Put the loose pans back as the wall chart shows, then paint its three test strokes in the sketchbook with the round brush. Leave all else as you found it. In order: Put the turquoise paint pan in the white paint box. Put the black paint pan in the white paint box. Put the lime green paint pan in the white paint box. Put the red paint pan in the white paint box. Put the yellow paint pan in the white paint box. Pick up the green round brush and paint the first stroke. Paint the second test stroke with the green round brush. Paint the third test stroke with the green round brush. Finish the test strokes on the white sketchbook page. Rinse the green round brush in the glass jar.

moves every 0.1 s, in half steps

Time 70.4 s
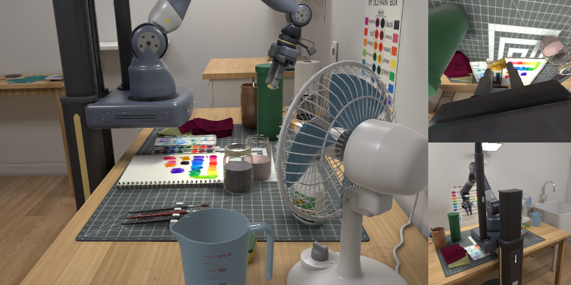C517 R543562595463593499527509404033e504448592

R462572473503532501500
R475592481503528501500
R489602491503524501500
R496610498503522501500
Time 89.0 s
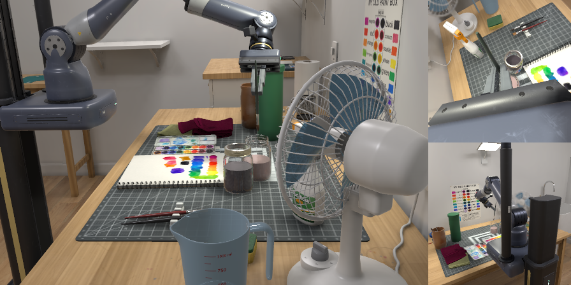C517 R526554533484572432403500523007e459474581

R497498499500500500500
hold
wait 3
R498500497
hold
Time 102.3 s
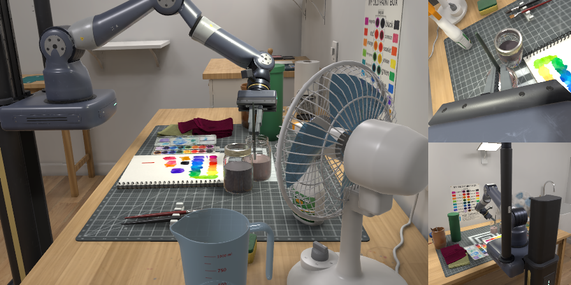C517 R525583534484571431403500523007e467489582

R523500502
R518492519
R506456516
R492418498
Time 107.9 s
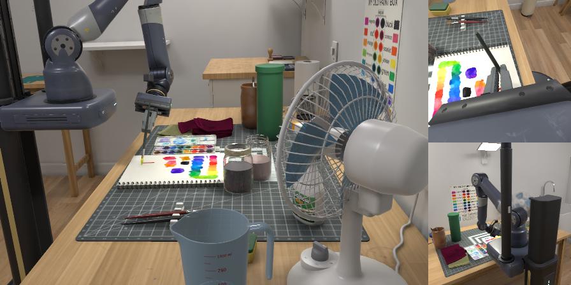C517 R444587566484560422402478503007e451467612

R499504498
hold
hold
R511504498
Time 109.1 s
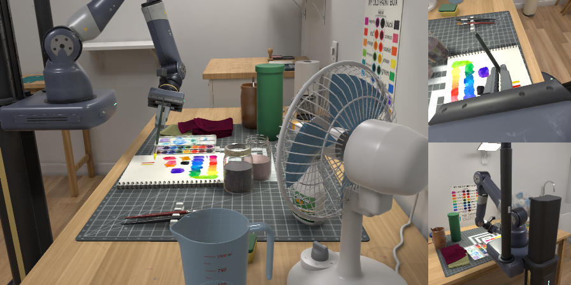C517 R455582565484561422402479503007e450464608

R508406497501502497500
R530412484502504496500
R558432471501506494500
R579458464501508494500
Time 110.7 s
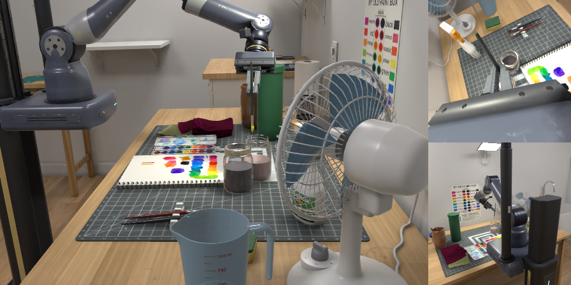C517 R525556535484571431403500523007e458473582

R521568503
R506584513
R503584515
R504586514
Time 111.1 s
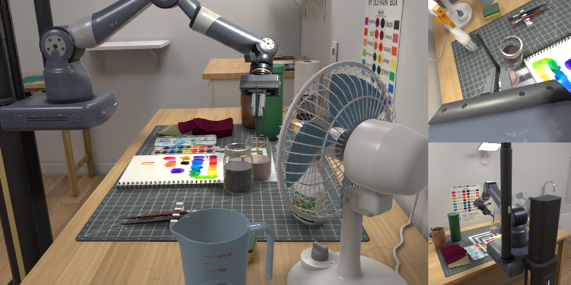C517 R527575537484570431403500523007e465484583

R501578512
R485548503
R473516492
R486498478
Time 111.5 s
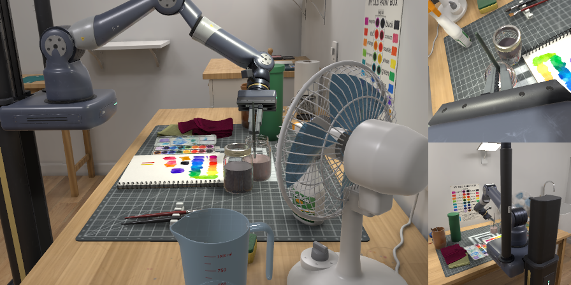C517 R524583537484570431402500522007e467489583

R504498473
R521500488
R523500509
R506498523
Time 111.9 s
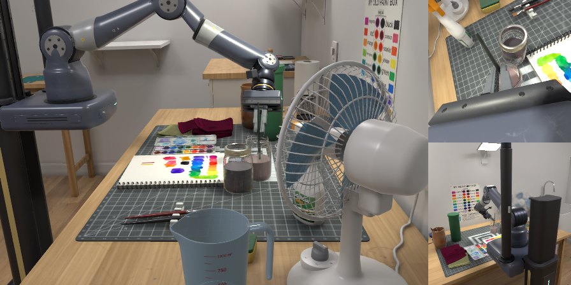C517 R528584536484571431403500523007e468493582

R486498526
R485496517
hold
hold
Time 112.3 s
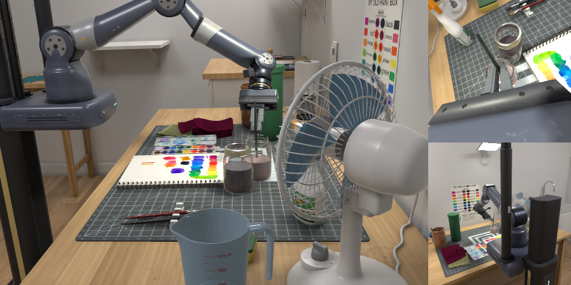C517 R526583539484571431403500522007e467491584

hold
R487498487
R480498477
R497498473
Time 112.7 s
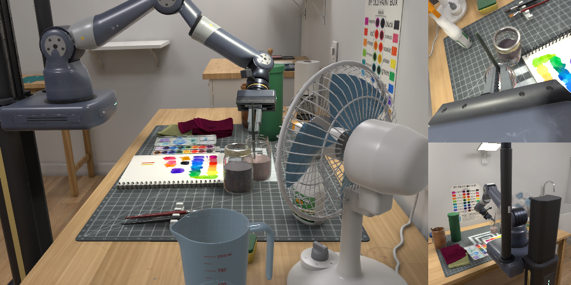C517 R524583536484571431403500522007e466489583

R517500479
R522500500
R517492518
R504454514
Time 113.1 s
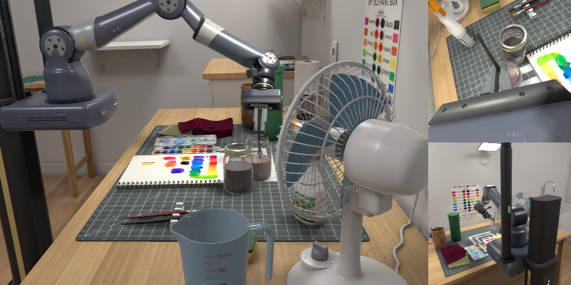C517 R528582537484571431403500522007e468492582

R493414500
R486394490
R484398491
R478416507
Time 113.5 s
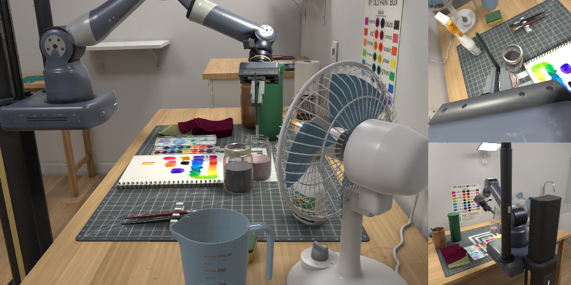C517 R526561535485571431403500522007e462478582

R471440529499498503500
R460474558498496504500
R451502581497496502500
R448514591497496502500
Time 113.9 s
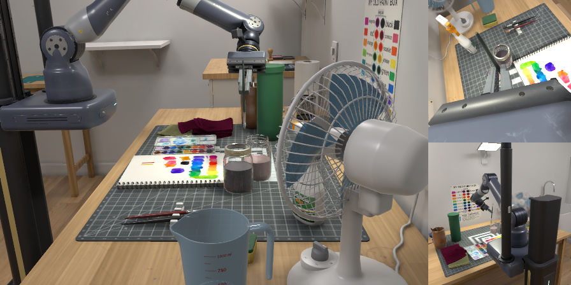C517 R517557550486569429402499519007e456468589

R446516592498496504500
R445516590498496504500
R444516588499496503500
R442518589499496503500
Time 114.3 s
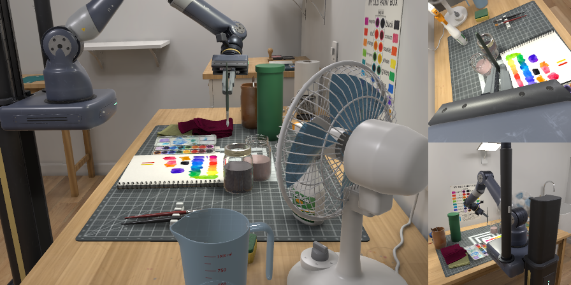C517 R506560570487568428401497515007e452464600

R440518586498496504500
R436518581497496502500
R430520578498496504500
R424522573498494504500
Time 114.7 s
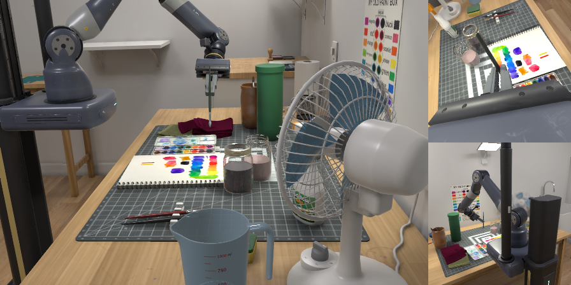C517 R492565588488565425401495512007e447462612

R421522565498494504500
R415524557496494505500
R410526549496494505500
R408530542498492504500
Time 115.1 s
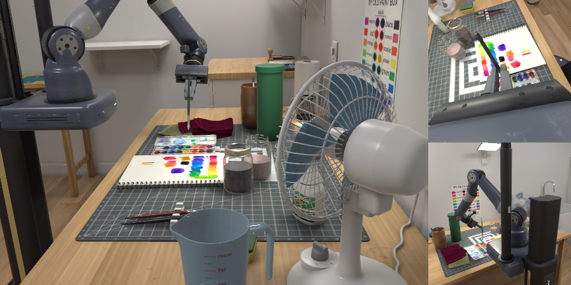C517 R476570599490563423401493507007e441461622

R413536539498492504500
R437558528498496504500
R462578516498498504500
R483556504
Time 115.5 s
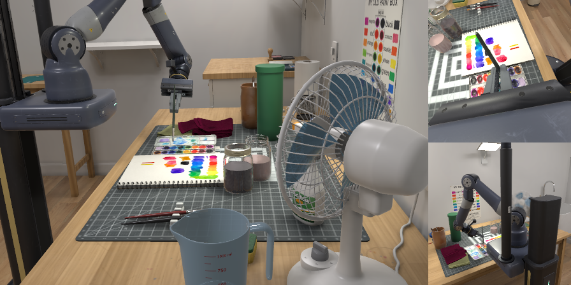C517 R462584606492560421401490503007e440468633

hold
R499500498
hold
hold
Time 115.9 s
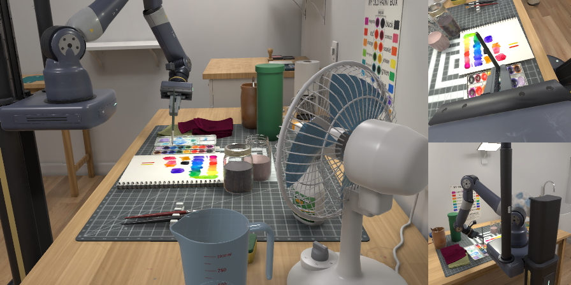C517 R462584606492561421401490503007e441469634

R499506498
R498514497
R499514496
R501510497
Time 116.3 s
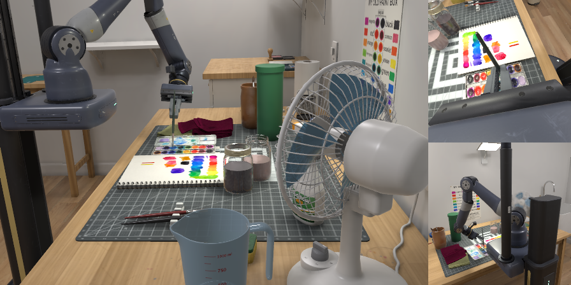C517 R462587606492561421401490503007e442471635

R499506498
hold
hold
R494500499
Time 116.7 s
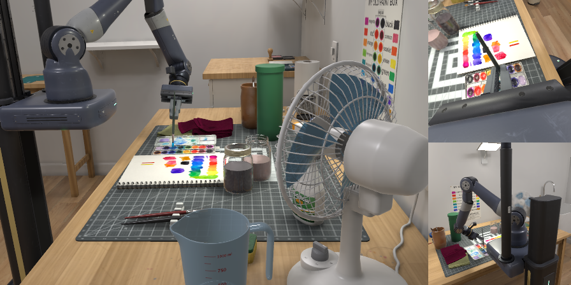C517 R462588606492561421401490503007e443472635

R493500497
R499500498
R503498498
R503478498
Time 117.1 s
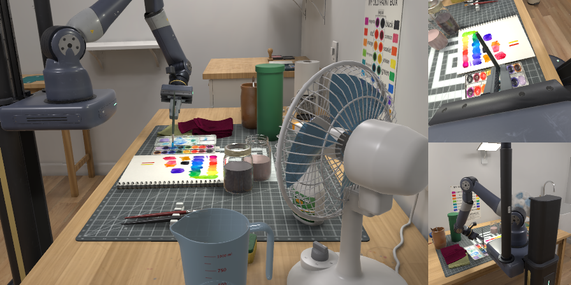C517 R462587606492561421401490503007e443472635

R498456494
R489440476501500502500
R480440456501500504500
R472462430499500506500
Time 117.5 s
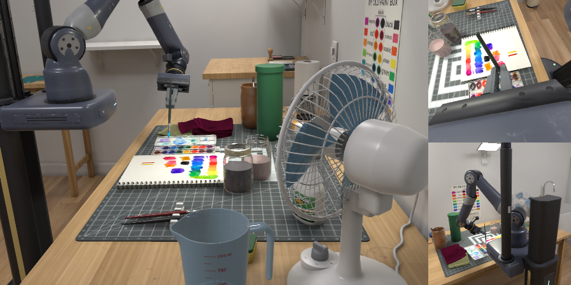C517 R459575600491562422401488502007e438462629

R464486411499500506500
R461498403500500507500
R463500405500500507500
R463500405499500506500
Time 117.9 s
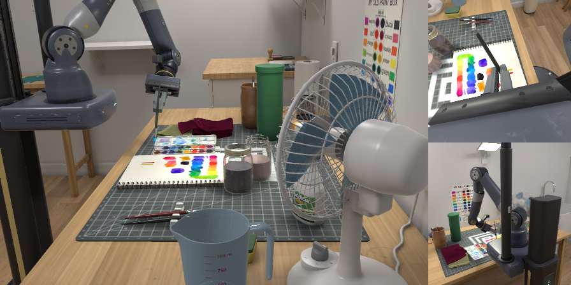C517 R452575582488561422401483502007e439457618

R464502406499500506500
R466518414499500506500
R474536429501500504500
R485550460
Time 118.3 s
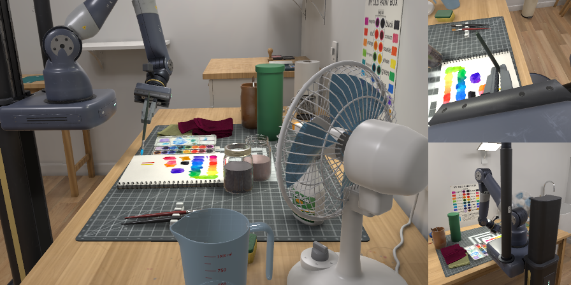C517 R444580562485560422402479503007e446459608

R493556486501500502500
R500540500
R500520500
hold
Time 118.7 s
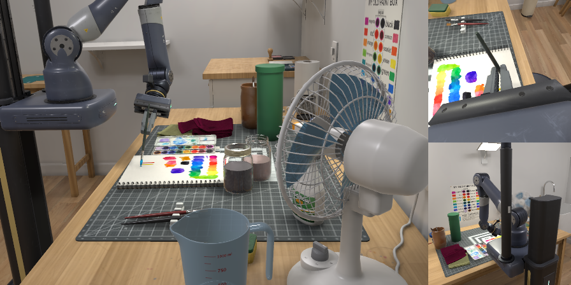C517 R444587562484560422402478503007e452467608

hold
R499504498
hold
hold
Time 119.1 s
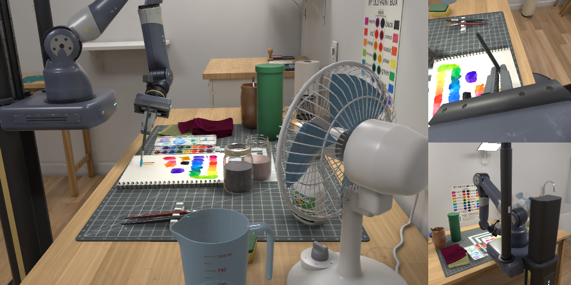C517 R444587562484560422402478503007e452467608

R512504499
R525504498
R532502498
R533502499
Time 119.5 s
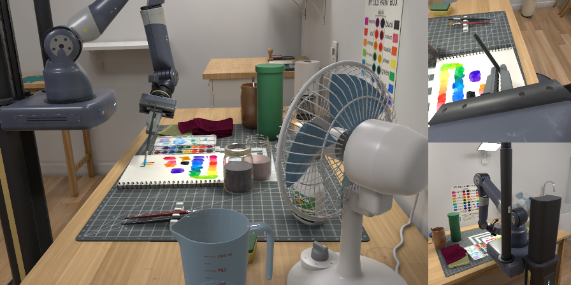C517 R448587562483560422403477503007e453467607

R533502499
R533498499
R525482498
R513460498
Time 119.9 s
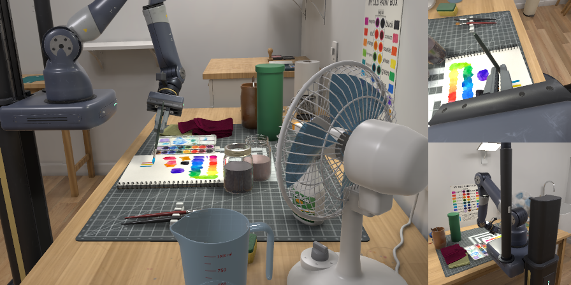C517 R454586561484560422402478503007e452466605

R504430499
R505410497499502498500
R530412487501504494500
R558430475503506493500
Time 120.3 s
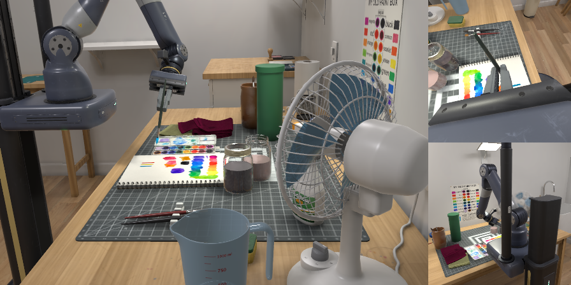C517 R459567560485562423402481504007e440452601

R580456468503508493500
R590474466503508493500
R596482464502506492500
R595484463502506492500
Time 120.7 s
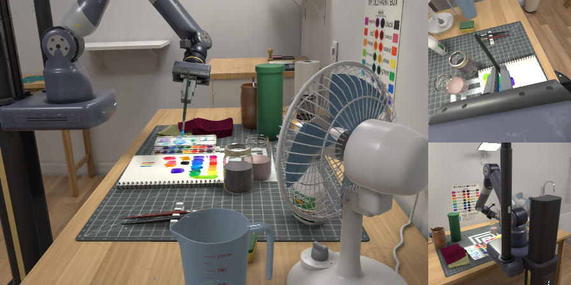C517 R479562552484564425401486510007e441452594

R597484461503508491500
R598482463503508491500
R596482464503506491500
R596484464503506491500
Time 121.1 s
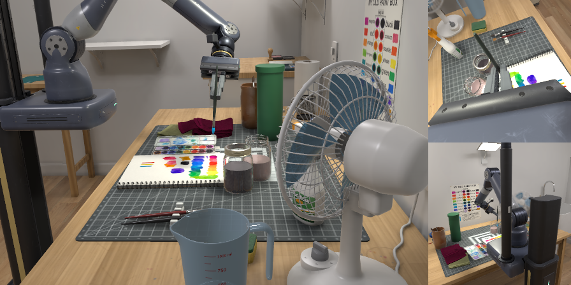C517 R498559545483567428402491515007e448459588

R594484464502506489500
R596484464502508489500
R592488465503508491500
R584500470503506491500
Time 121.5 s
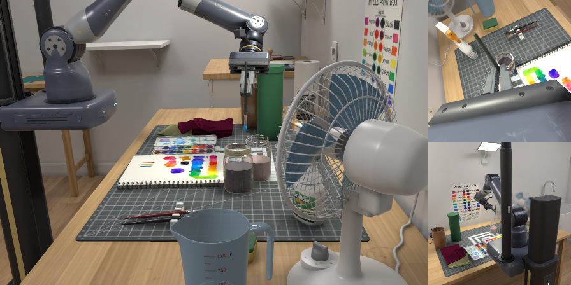C517 R519556537483570430402497521007e457470583

R552532487
R521566503
R506582513
R503584515
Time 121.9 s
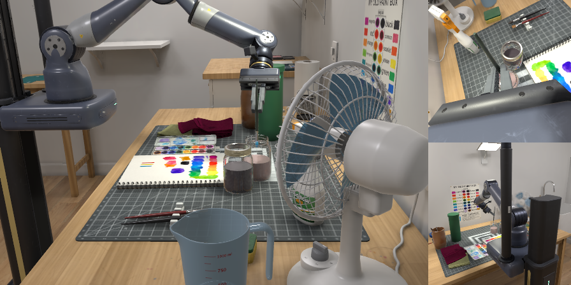C517 R526570536484570431403500522007e463481583

R504586514
R502578511
R485548503
R473514492
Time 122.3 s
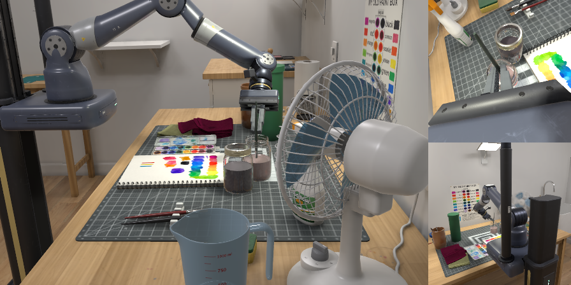C517 R525583538484570431402500522007e467491584

R483498478
R503498472
R521500488
R524500510
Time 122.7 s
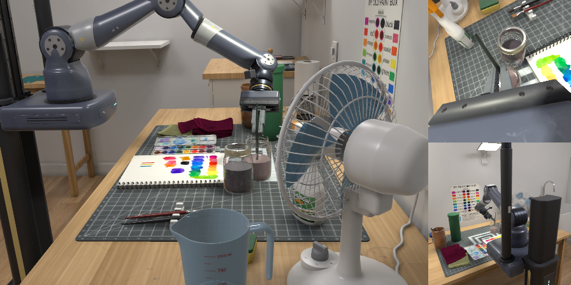C517 R527584535484571431403500522007e467491581

R507498524
R486498526
R484496516
R493498504
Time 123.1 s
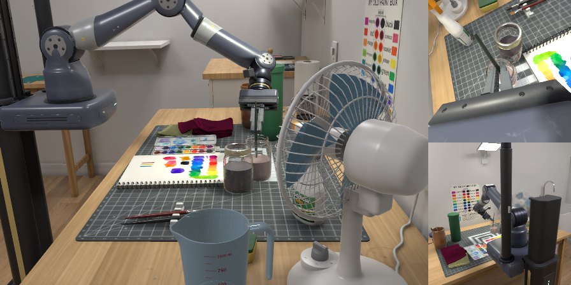C517 R526583539485570431402500522007e467490584

hold
hold
R487498487
R480498477
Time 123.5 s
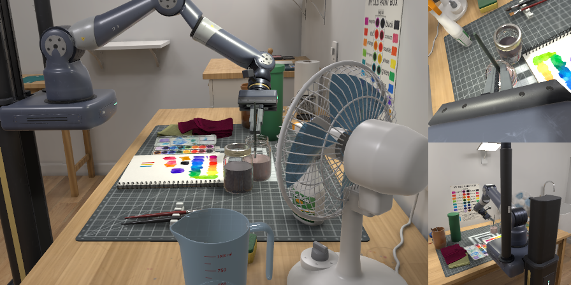C517 R524583537484570431402500522007e467490583

R495498474
R515498480
R522500500
R518492519
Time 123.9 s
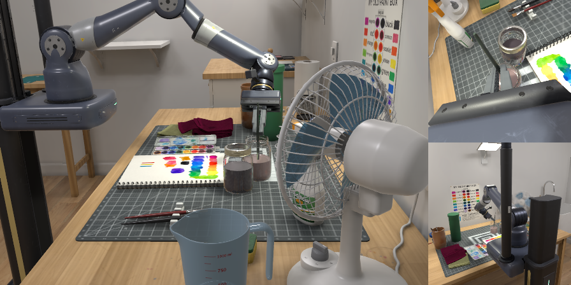C517 R527583535484571431403500522007e467492582

R504454514
R493416497
R487396487
R485398488500502500500
